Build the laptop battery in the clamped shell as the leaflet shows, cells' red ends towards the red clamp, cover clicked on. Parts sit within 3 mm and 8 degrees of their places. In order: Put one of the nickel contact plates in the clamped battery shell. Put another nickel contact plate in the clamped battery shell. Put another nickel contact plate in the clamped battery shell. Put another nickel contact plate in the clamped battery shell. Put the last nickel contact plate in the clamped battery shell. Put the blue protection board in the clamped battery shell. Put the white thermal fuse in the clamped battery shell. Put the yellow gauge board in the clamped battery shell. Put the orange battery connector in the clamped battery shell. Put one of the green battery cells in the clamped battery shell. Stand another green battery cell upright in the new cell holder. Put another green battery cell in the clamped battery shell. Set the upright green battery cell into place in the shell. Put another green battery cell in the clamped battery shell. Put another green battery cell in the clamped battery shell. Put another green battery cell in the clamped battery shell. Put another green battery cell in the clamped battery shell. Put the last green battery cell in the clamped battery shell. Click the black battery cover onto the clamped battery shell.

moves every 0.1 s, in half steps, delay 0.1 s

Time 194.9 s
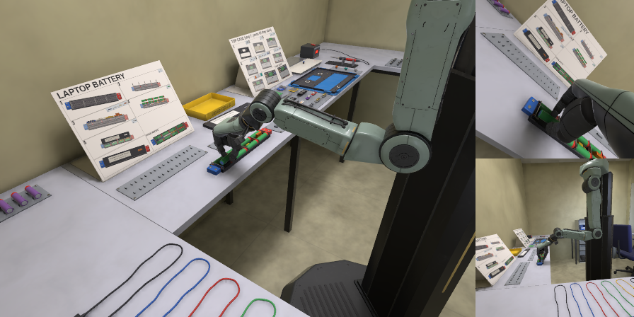C533 R492636463500598519423488563004t519540648i521572650m508554576r487552567e594591397

R500512500
R502510499500500500500
R502506499
R499504498
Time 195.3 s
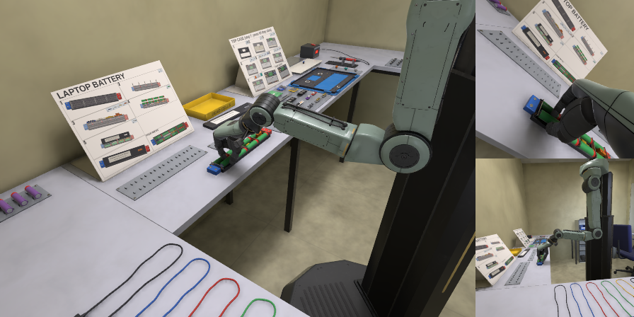C533 R492639463500598518424488564004t519540648i521572650m508554576r487552567e594591397

R499504498
hold
hold
Rt501510497i501491497
R502500499t500503499i500497499
